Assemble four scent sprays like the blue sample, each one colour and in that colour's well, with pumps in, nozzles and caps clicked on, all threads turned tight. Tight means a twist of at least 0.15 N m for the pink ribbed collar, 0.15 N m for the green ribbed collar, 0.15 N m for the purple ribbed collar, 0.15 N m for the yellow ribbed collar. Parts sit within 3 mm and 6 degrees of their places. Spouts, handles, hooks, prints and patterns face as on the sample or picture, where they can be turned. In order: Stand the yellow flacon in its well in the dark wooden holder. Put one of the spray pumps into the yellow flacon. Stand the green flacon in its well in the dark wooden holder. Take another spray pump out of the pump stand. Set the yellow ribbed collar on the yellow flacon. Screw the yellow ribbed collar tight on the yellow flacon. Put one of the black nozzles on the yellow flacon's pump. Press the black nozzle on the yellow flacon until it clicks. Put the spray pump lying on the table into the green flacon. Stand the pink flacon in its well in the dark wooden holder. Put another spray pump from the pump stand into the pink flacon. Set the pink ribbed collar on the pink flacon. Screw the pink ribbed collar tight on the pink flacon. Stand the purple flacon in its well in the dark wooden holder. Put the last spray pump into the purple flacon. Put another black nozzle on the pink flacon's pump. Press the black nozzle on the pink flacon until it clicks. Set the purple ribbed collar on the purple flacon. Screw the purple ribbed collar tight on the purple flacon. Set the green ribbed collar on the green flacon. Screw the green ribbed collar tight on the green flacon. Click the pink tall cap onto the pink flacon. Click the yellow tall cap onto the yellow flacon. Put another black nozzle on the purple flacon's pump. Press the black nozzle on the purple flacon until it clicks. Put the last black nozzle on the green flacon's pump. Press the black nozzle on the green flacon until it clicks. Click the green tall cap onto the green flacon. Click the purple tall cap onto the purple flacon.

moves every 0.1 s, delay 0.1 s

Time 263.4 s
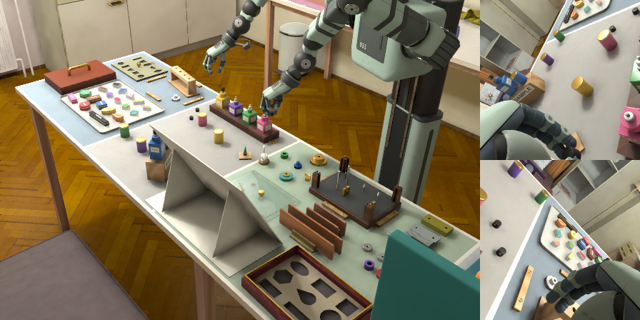C533 R475704721491600498407491466024t512521605i520557606m505558606r492534555e541601740 L525699632502600502599498517008t513471605i520450606m505450605r492465549e574598599

L493506527e489525511
L496507516e493518507
L499506507e495513502
hold
hold
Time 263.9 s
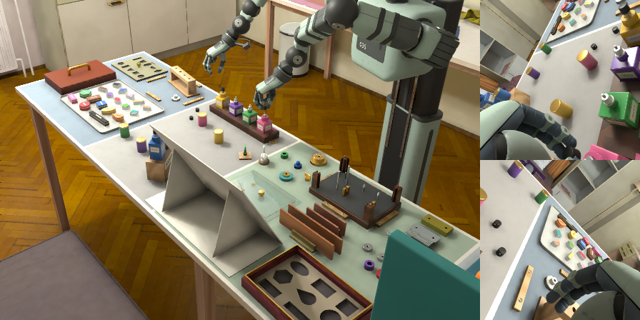C533 R475704720491600498407491466024t512521605i520557606m505558606r492534555e541601740 L520702645502600502599498515008t513471605i520450606m505450605r492465549e569609603

hold
hold
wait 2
R502498499 L502500498
R502498498
L502500498
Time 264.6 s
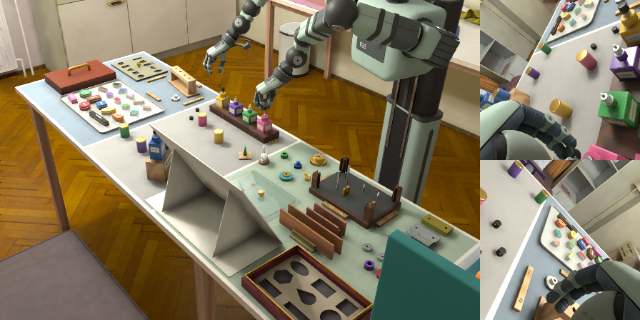C533 R475704720491600498407491466024t512521605i520557606m505558606r492534555e541601740 L521703645502600502599498515008t513471605i520450606m505450605r492465549e569609603

hold
hold
L501500500501499500500
L502501501502498501500t502491497i499506498m500504499r500499499e497509498
L502503501502496501500t502490497e496513497
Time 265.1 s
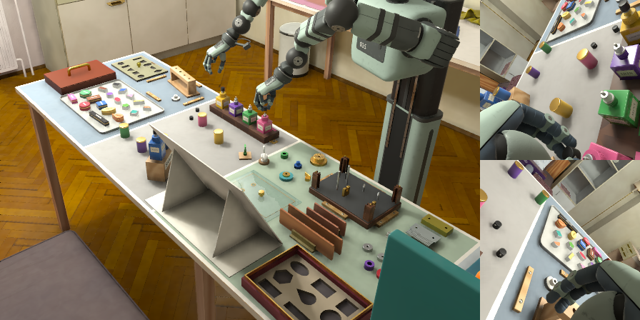C533 R475704720491600498407491466024t512521605i520557606m505558606r492534555e541600740 L521703645502600503599498515008t513471605i520450606m505450605r492465549e569610602

L503505500502496500500m499505499r500499499
L502506500501497500500t501490497m499505498r500499499
L502507499
L502505499
L501503500
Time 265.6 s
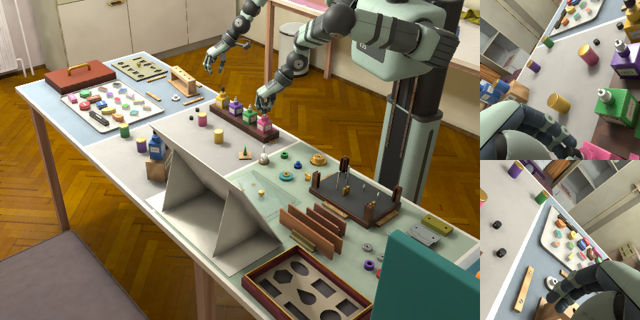C533 R475704720491600498407491466024t512521605i520557606m505558606r492534555e541600740 L521706645501600505598498521007t513470605i520450605m505451605r492464548e568614602

hold
hold
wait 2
L501499500t500492498i499505499m500502499
Lt500497500i500502500m500501500
Lt500501500i500499500m500499500
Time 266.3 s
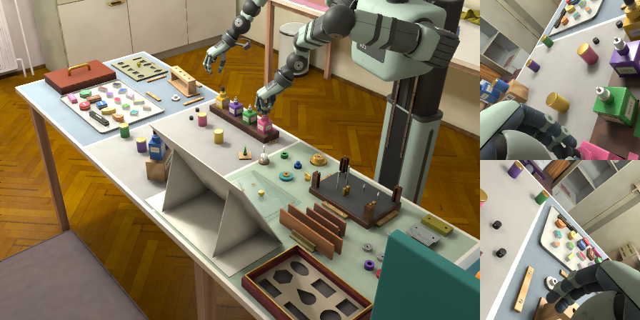C533 R475704720491600498407491466024t512521605i520557606m505558606r492534555e541600740 L521707645501600505598498521007t513471605i520450605m505451605r492464547e568614602

hold
Li500499500m500499500
Lt500501500i500499500m500499500
Lt500503500i500496500m500497500
Lt500508500i500493500m500493500r500501502
Lt500506500i500494500r500501504
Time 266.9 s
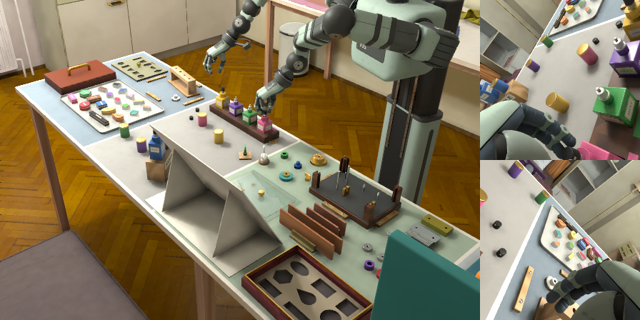C533 R475704720491600498407491466024t512521605i520557606m505558606r492534555e541600740 L521707645501600505598498521014t513474605i520447606m505448605r492464547e568614602

Li500497500r500501504
Lm501499500r500501504
Lr500501504
hold
L502496498499500501500r500501502
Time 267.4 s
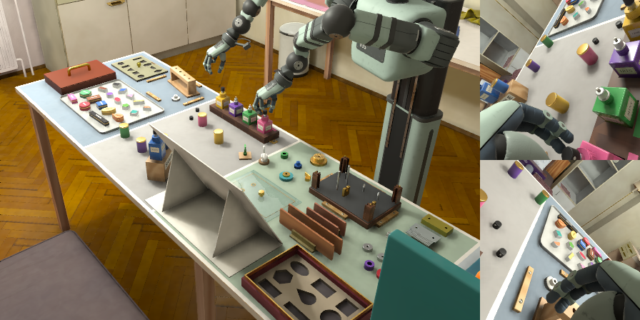C533 R475704720491600498407491466024t512521605i520557606m505558606r492534555e541600740 L521707645501600505598498521024t513479605i520442606m505443605r492466554e568614602

L502492498498500501500
L501490498498500500500
L502491498498500500500e501497500
L501494498e500500501
Le500500501
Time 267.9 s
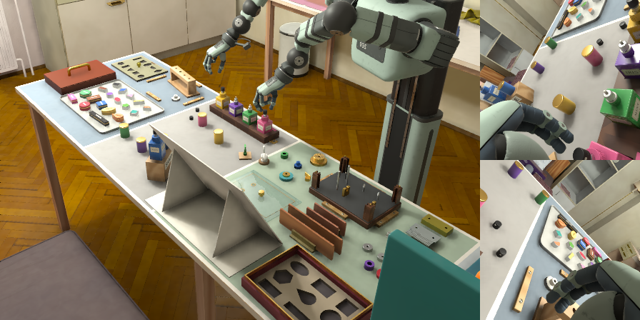C533 R475704720491600498407491466024t512521605i520557606m505558606r492534555e541600740 L521703644500600502598499521024t512479605i520442606m506443605r492466555e568612602

hold
L502499500
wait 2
Lt500496500i500503500m500502500
L501499500499500500500t500493500i500506500m500505500
Li500506500
L502499499t500493499i500507499m500505500
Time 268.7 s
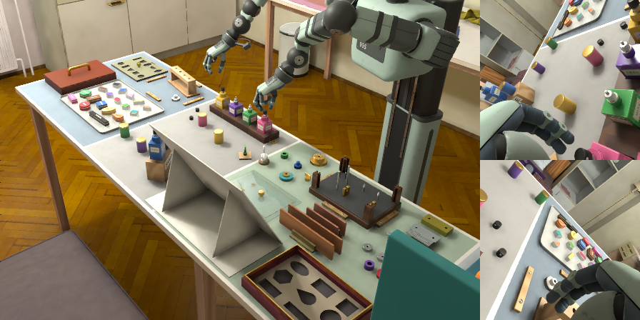C533 R475704720491600498407491466024t512521605i520557606m505558606r492534555e541600740 L521703644500600501598499521019t513476605i520445606m506445605r492466555e568612603

Lt500494499i500506499m500505500
Lt500494500i500506500m500505500
Lt500496500m500505500
Lt500496500i500505500m500505500
L501500500t500496500i500505500m500505500
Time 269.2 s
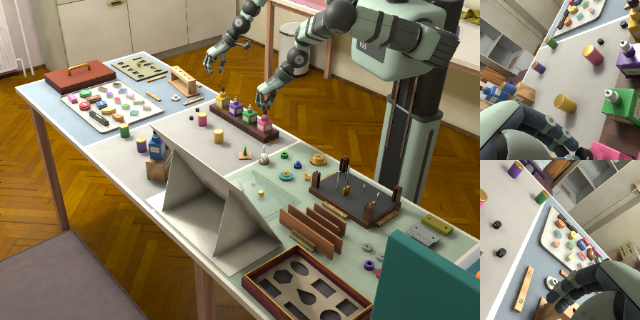C533 R475704720491600498407491466024t512521605i520557606m505558606r492534555e541600740 L521703644500600501598499521002t513467605i520454606m506453605r492466555e568612603

L501502500t500497499i499502499m500501499
L502505500t501491497i499505498m499504498r500500499
L501508500t501485494i498507497m499506496r500500497e497511498
L502510499t501494498i499503499m500503499e496515497
L503513499t501492497i499503499m500502499e496516497
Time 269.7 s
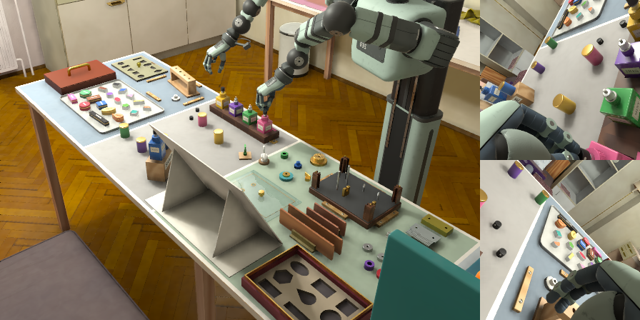C533 R475704720491600498407491466024t512521605i520557606m505558606r492534555e541600740 L521704644500600501598500521000t512464604i520458605m505457604r492466554e568613603

L502515499t502491497m500503499r500500498e497514498
L503515499t502489497i500502500e497513500
Lt503488496m500503499r500499498
Lt503486495i499502499m500504498
Lt503485494r500499498
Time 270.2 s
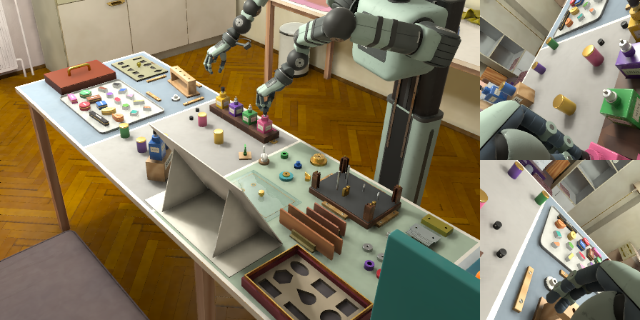C533 R475704720491600498407491466024t512521605i520557606m505558606r492534555e541601740 L521704644499600501598501521000t511465605i519463604m505458604r492466551e567617601

L503513499
L504509499t504483494i499503499m499505498r500499498
L504504499
L503499498t504483493
L503494498i499504498m499505497r500499499
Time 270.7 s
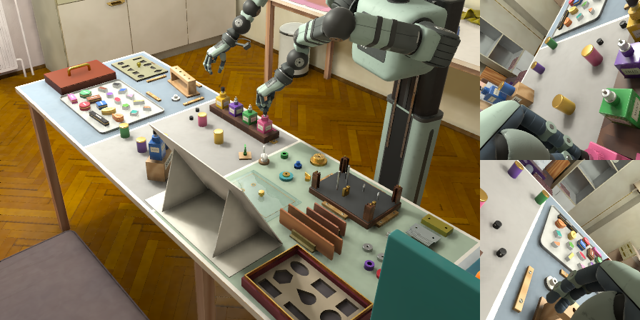C533 R475704720491600498407491466024t512521605i520557606m505558606r492534555e541601740 L521704644500600501598500521000t511464605i519461604m505458604r492465548e567616601

L502494499t502492496i500499499m500501498r500500501
L502496500t501506500i501490501m500492500r500501504
Lt501515501i501485501m500486501r500502508
Lt501516501m500487501r500502506
Li500491500r500501504
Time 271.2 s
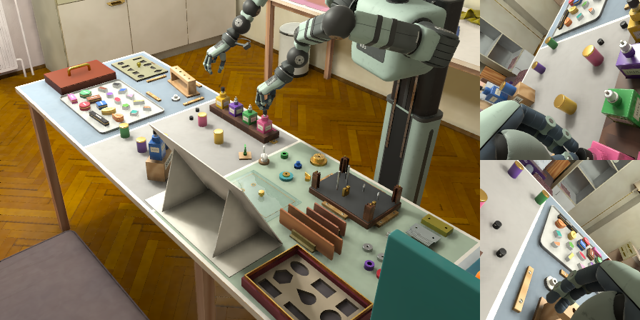C533 R475704720491600498407491466024t512521605i520557606m505558606r492534555e541600740 L521703644500600501598500521003t512467604i520451606m505451605r492465552e567615601

hold
hold
hold
hold
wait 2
L501504500501500500500
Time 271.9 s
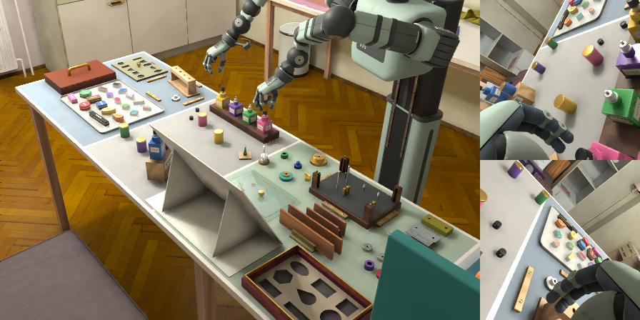C533 R475704720491600498407491466024t512521605i520557606m505558606r492534555e541600740 L521703644500600501598500521024t513479604i520443606m505442605r492466555e567615601

L500508500
L500509500
L500508500
L501505500501500500500
hold
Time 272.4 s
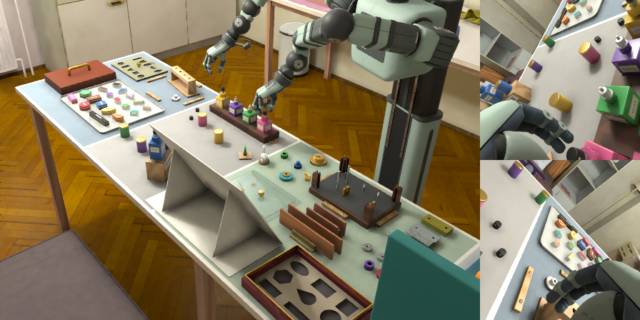C533 R475704720491600498407491466024t512521605i520557606m505558606r492534555e541600740 L520706644501600502598499521024t513479604i520443606m505442605r492466555e567617601

hold
Lt500498500i500503500m500502500
Lt500494500i500506500m500505500
Li500506500
Lt500495500i500506500m500505500
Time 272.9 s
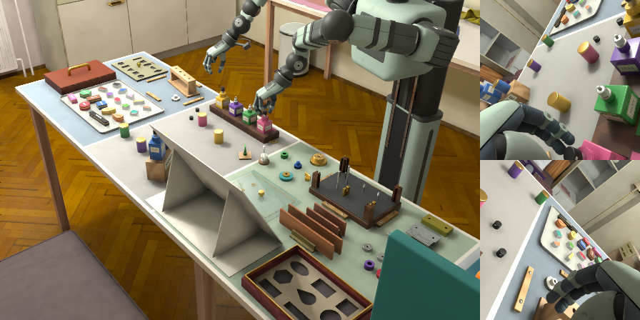C533 R475704720491600498407491466024t512521605i520557606m505558606r492534555e541600740 L521707645501600502598499521017t513476605i520446606m505445605r492466555e567618601

Lt500496500i500506500m500505500
Lt500496500i500506500m500505500
Lt500501500i500501499m500505500
Lm500505500
Lt500500499m500505500
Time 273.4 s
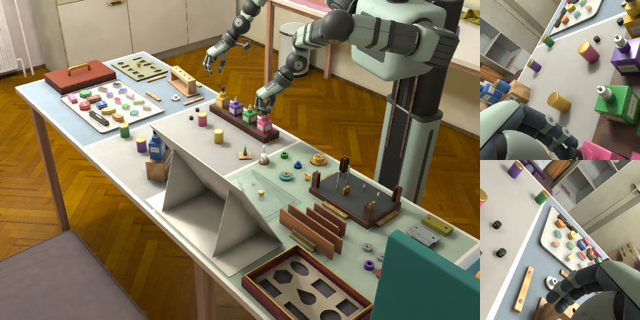C533 R475704720491600498407491466024t512521605i520557606m505558606r492534555e541600740 L521707645501600502598499521010t513474605i520451606m505452606r492466555e567618601

Lt500494498i499504499m500501499
Lt501488497i499506499m500502498r500500498
Lt501485496i499507498m500503497
Lt501487497i499507498r500500497
Lm499504498
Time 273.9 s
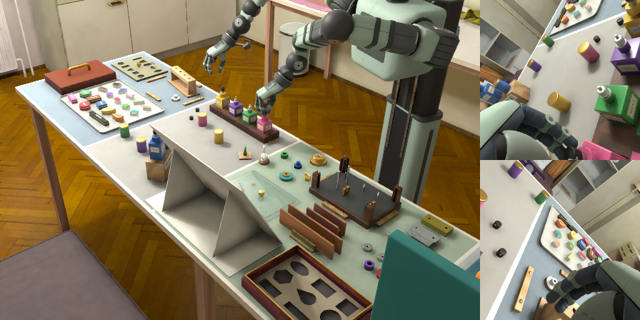C533 R475704720491600498407491466024t512521605i520557606m505558606r492534555e541600740 L521707645501600502598499521007t513472604i520451606m505453605r492466554e567618601

Lm499505498r500500498
L501498499r500500498
hold
L501497500i498508497m500503498r500500498
L502496500
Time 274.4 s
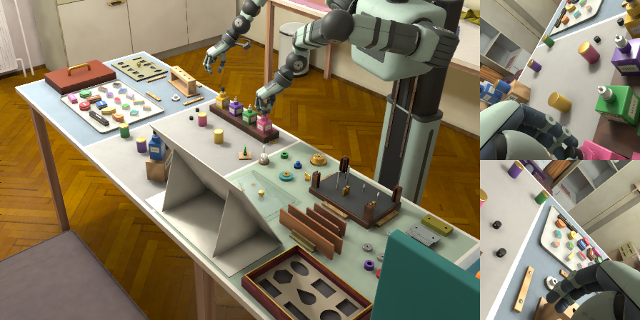C533 R475704720491600498407491466024t512521605i520557606m505558606r492534555e541600740 L520707644501600502598499521006t513471605i521451606m505454605r492466551e567617601

Lr500500498
hold
hold
L501501500m500503499r500499499
L501502500t501492497i498506498m500502499
L501503499t500497499i499502499m500501499
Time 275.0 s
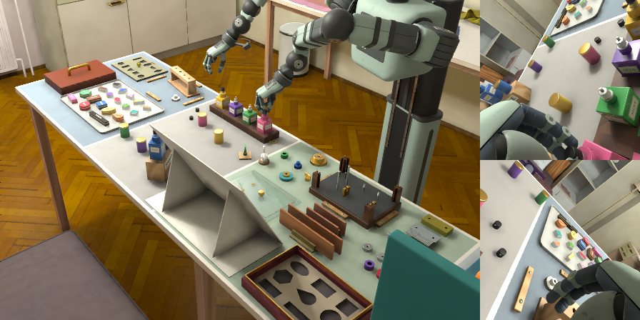C533 R475704720491600498407491466024t512521605i520557606m505558606r492534555e541600740 L521706645501600502598499521006t513471605i521451606m505454604r492466548e567617601

L501502499t500501500i500499500m500499500r500501501
hold
Li500499500m500498500
Lt500501500i500499500
Lt500503500i500497500m500496500
Lt500506500i500493500m500492501r500500502
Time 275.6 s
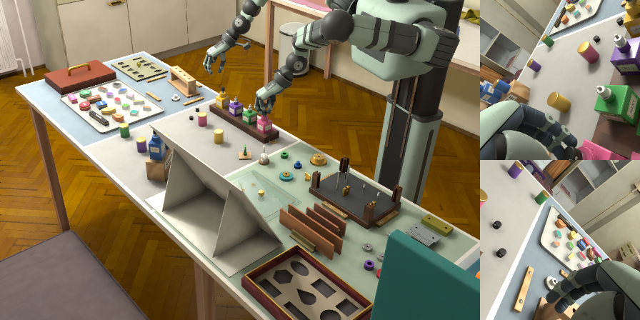C533 R475704720491600498407491466024t512521605i520557606m505558606r492534555e541600740 L520707645501600502598499521010t512474605i521449606m505453604r492467549e567618601

Lt500507500i500492500m500491501r500500504
Lt500504500i499495500r500500504
Lm501496500r500500504
hold
L502497500
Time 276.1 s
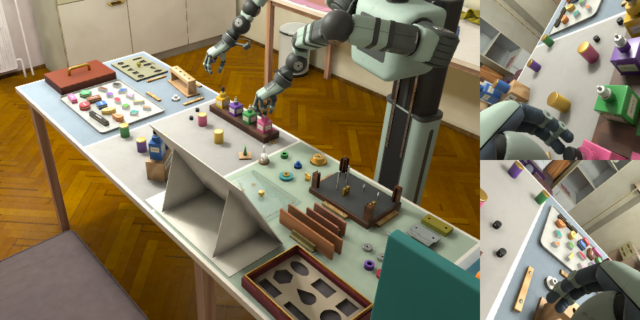C533 R475704720491600498407491466024t512521605i520557606m505558606r492534555e541600740 L520707645501600502598499521025t512480605i520442606m505443605r492467553e567618601

L502493499
L502488498r500500501
L503485496500499500500
L506485489500498500500
L510488479500496500500i500499499m500499500
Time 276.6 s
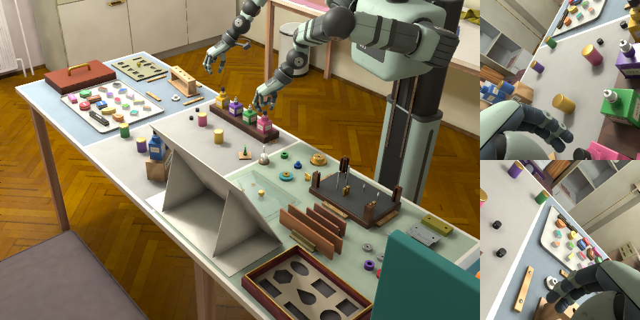C533 R475704720491600498407491466024t512521605i520557606m505558606r492534555e541600740 L521703644501600502598499521026t512480605i520442606m506442605r492467555e568615600

L514492467500494500500t500504499i500495499m500495500
L517496457500493500500t500505500m500495500e507495469
L520500452500492500500i500496500e509497465
L521501450500491500500e511497465
L521501449499491500500e513497465
